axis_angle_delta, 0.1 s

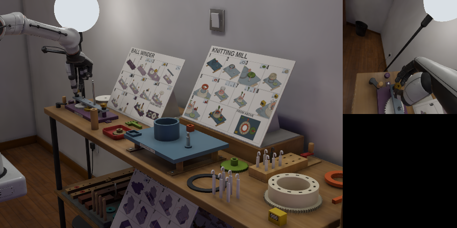R 589 323 88, 0 -1 -100, 63 77 -1, 18, tips 22 48 175, 33 88 177, 9 87 177, -14 60 80, -31 59 72. Base. Camera -296 -1737 638, 54 79 -30, 82 -57 -2

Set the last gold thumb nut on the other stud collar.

position: 0.2 -0.1 0.0; gripper: 0.4; thumb: 0.1 1.3 -0.4; index: -0.1 -0.7 -0.2; middle: 0.0 -0.7 -0.3; ring: 0.0 0.0 0.0; little: 0.1 0.0 0.0
base: 0.0 0.0 0.0
